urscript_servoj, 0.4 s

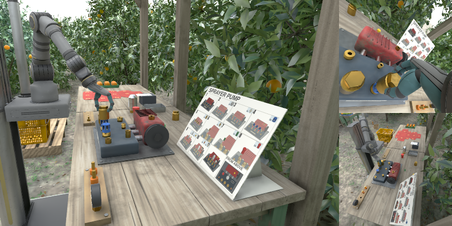R joints 74 20 14 111 40 22 -66, 338 -374 159, 0 0 -100, 87 -50 0, 36, tips 12 13 105, 21 62 105, 5 62 105. Torso joints 588. Base. Camera 266 -1363 412, 35 90 -27, 94 -35 3
servoj([1.2963, 0.3500, 0.2518, 1.9403, 0.6932, 0.3806, -1.1482])
rq_move(142)
set_thumb([0.012, 0.013, 0.105])
set_index([0.021, 0.062, 0.105])
set_middle([0.005, 0.062, 0.105])
set_torso([0.588])
set_base([0.000, 0.000, 0.0000])

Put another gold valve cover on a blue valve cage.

servoj([1.3407, 0.4090, 0.3007, 1.9558, 0.7517, 0.3167, -1.2380])
rq_move(188)
set_thumb([0.014, 0.042, 0.097])
set_index([0.018, 0.047, 0.101])
set_middle([0.005, 0.047, 0.100])
set_base([0.000, 0.000, 0.0004])
